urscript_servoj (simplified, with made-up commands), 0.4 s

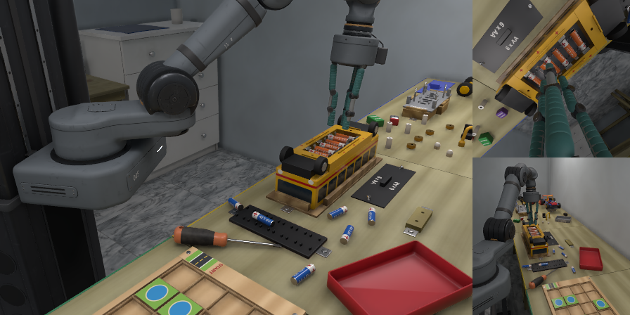R joints -24 -9 42 60 -36 104 30, 562 270 143, -8 -12 -99, -49 -86 14, 29. Torso joints 660. Base. Camera 467 -644 461, -16 89 -42, 98 17 0
servoj([-0.4106, -0.1572, 0.7287, 1.0447, -0.6282, 1.8146, 0.5285])
rq_move(197)
set_torso([0.660])
set_base([0.000, 0.000, 0.0000])

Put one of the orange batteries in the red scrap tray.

servoj([-0.3961, -0.1816, 0.7161, 1.1796, -0.5574, 1.6422, 0.6078])
